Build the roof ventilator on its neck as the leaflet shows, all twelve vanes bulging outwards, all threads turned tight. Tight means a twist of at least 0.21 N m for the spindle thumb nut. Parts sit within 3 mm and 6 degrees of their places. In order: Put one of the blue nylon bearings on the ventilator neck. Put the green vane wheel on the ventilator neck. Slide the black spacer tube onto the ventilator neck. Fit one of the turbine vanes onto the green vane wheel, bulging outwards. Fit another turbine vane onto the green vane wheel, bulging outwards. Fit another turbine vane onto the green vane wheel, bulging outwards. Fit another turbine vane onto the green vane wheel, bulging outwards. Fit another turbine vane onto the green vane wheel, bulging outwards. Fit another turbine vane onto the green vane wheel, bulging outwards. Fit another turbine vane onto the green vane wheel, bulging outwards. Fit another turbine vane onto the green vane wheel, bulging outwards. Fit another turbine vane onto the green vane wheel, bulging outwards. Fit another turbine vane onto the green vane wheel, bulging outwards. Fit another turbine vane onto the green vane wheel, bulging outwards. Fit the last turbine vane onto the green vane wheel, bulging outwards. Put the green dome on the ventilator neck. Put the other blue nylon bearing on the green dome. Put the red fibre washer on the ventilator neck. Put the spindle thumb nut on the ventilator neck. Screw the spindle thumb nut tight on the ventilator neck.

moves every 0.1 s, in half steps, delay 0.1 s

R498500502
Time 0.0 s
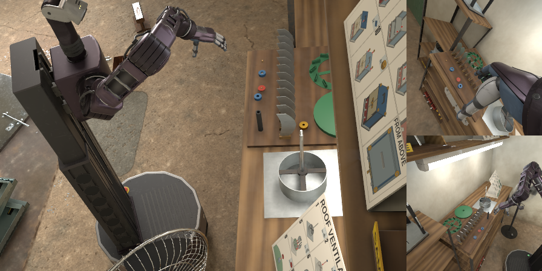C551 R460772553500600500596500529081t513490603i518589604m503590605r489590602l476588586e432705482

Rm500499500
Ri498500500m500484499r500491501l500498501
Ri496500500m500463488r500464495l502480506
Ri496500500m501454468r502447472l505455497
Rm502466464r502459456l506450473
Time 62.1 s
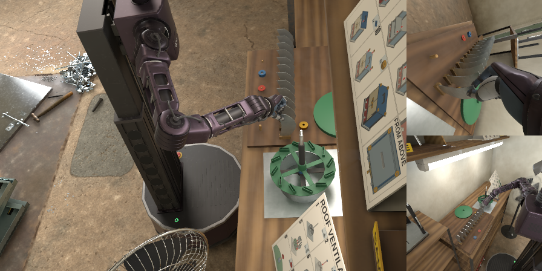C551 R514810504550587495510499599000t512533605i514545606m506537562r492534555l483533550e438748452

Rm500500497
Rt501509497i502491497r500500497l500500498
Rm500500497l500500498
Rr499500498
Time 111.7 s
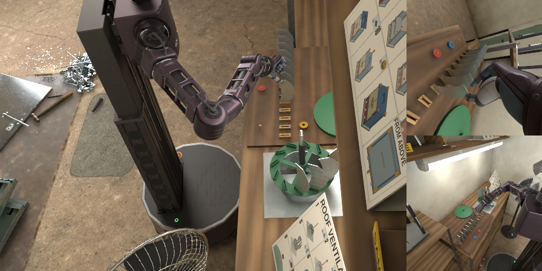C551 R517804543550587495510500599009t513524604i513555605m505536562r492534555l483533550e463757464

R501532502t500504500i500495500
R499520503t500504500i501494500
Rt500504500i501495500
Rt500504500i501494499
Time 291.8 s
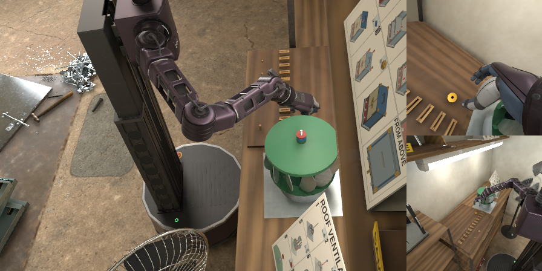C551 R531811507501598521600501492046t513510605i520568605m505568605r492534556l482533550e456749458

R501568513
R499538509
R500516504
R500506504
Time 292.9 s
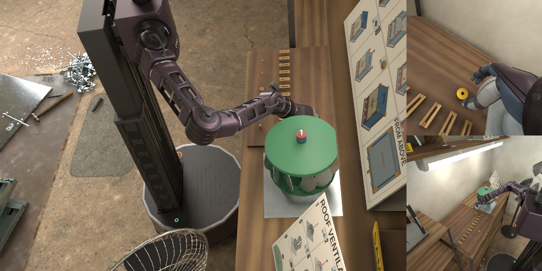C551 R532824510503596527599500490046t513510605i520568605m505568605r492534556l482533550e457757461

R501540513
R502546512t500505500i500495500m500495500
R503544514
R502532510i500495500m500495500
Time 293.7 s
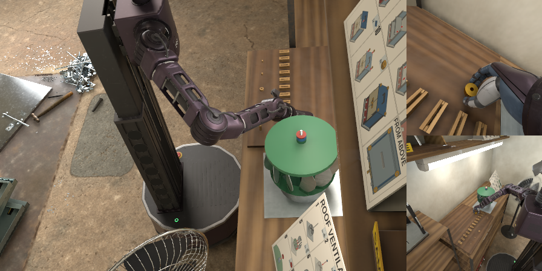C551 R532835512503596527599500490031t513517605i520560605m505560605r492534556l482533550e461763465

R499498503t500505500i500495500m500495500
Rt500503500i500494500m500495500
Rt500505498i499498499m500499499
Rt501512497i499496498m500497498r500500498l500500498
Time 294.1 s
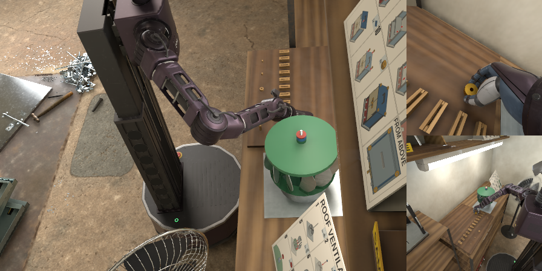C551 R532835512503596527599500490024t513519605i520556606m505556606r492534556l482533550e461763465

Rt501518495i499494498m500495497
Rt501516496i499493498m500493498r500500497l501500498
Ri499492498l501501498
Rr500500498
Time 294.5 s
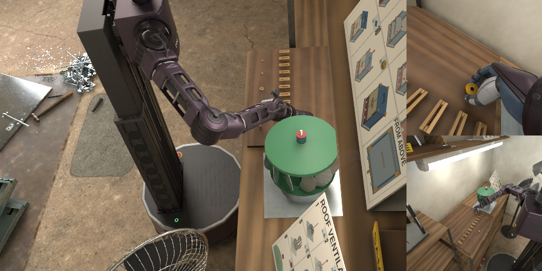C551 R532835512502596527599500490022t513522604i520556605m505557605r492534553l482533548e461763465

Rr500500498l500500498
R498488501
R498470501r500500498l500500498
R499442496500502500500
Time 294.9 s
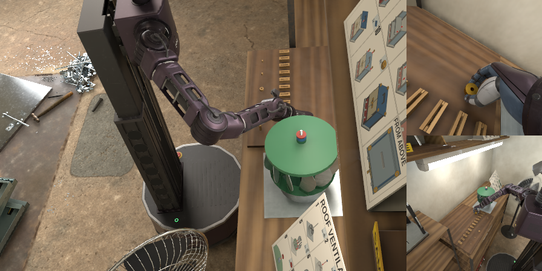C551 R532834512502596527599500490022t513521604i520556605m505556605r492534551l482533546e461763464

R499412492500506500500m500493497r500500498l500501498
R497384486500508500500
R494368479498510501500
R493362471498510501500r500501499l500501499
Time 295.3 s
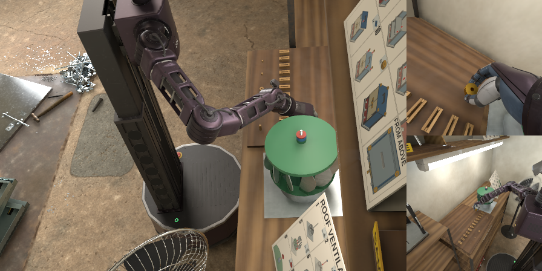C551 R532819511503596527599500487022t513521604i520556605m506556605r492534549l482534544e458756461

R491364465498512501500
R489374461500512500500
R489390461500510500500e468460483
R492408462500508500500r499501499e473464487
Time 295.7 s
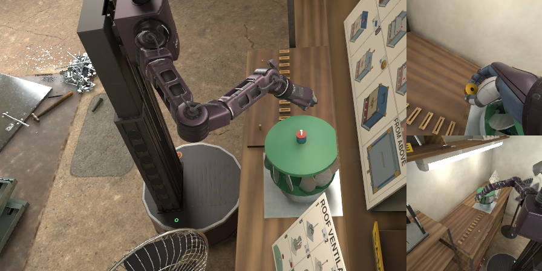C551 R531794504505597526598500479022t513521604i520556605m506556605r492535548l482535543e451746456

R493424466500508500500
R491432461501510502500
R488424447501512502500
R484418420500514500500
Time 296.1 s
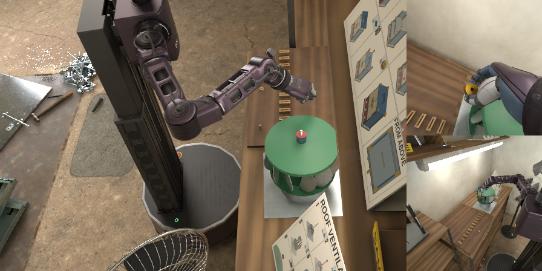C551 R529778496507596526596500474022t513521604i520556605m506556605r491535547l482535543e447741454

R480428398500514500500
R475452379500516500500
R473476369500516500500
R476496376499514498500
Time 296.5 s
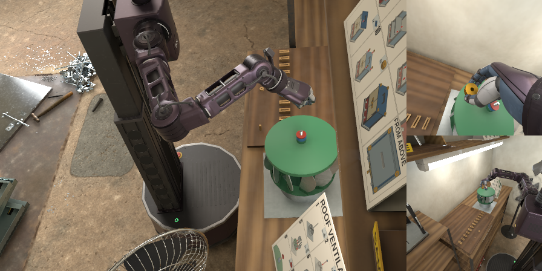C551 R526765478509596525593501464022t513521604i520556605m506556605r491535547l482535543e438738452

R480506394499510498500
R485510422499508498500
R491512454
R495512481
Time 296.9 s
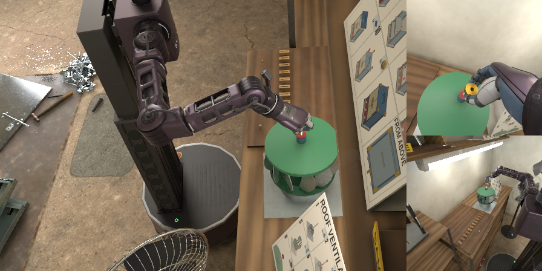C551 R522765456512596525591500458022t513521604i520555605m506556605r491535547l482535543e430738450

R498506494
R500502500
hold
hold
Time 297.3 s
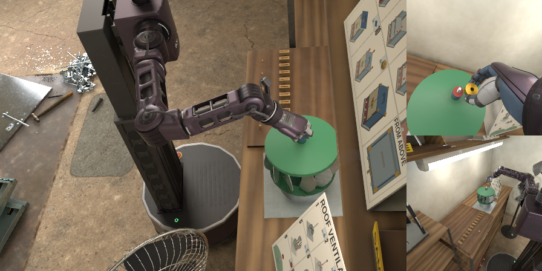C551 R521767453512596525590500457022t513521604i520555605m506556605r491535547l482535543e429739450

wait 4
Rt502515496m499493497r500501500
hold
hold
R505500513498500501500
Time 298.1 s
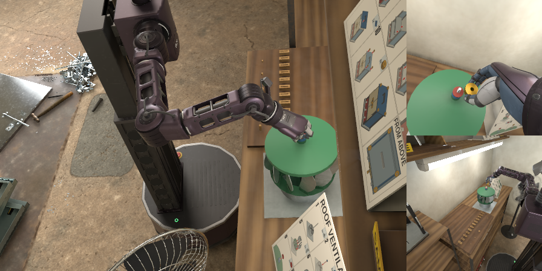C551 R522767453512596525590500457022t514521604i520555605m505556605r491536547l482535543e429739450

R509502524
R514504531496500501500
R511504528
R507504519
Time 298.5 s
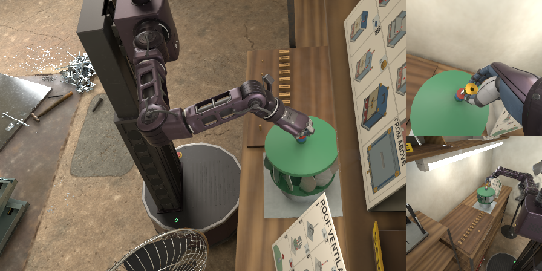C551 R523768456511597523590500457022t514521604i520555605m505556604r491536547l482535543e431739450

R502504510
R500504504
R499504503
R501504502
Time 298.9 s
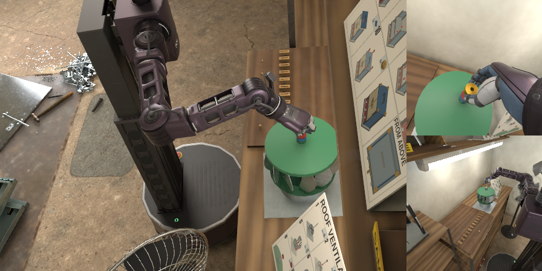C551 R524769459511597523590500457022t514521604i520555605m505556604r491536547l482535543e432739451

R501504502
R499504503
R499504503t500515496m500494498
R499504503
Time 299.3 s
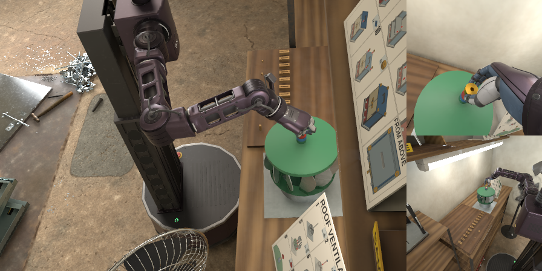C551 R524770459511597523590500457022t514521604i520555605m505556604r491536547l482535543e432739450

hold
hold
R499500503
hold
hold
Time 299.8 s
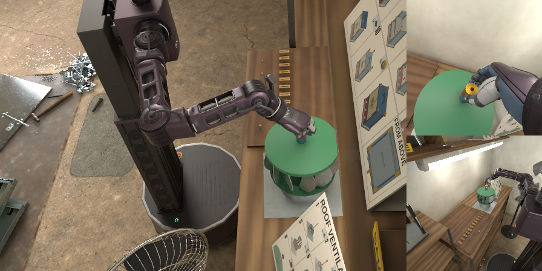C551 R524770458511597523590500457022t513521604i520555605m505556605r491536547l482535543e431739450

hold
R499506503t500519494i498491497m500491497
R499512503499506498500t500515496i499493498m500493498
R497512503498534501500t500505499i500498499m500498499
R497506503498564501500t501499500i500501500m500500499
